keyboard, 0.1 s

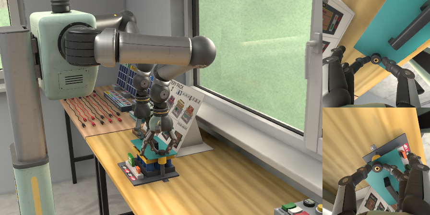R -23 632 1485, 0 100 0, -100 0 6, 25, tips 0 -20 144, 23 78 145, 0 22 147, -23 78 145. L -99 632 1664, 0 100 0, -52 0 -86, 25, tips 0 22 145, 23 -78 145, 0 -21 147, -23 -77 145. Base. Camera 754, -1 29 96, 100 4 0

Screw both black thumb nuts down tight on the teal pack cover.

R> q12 z6 L> a1 q12 z6
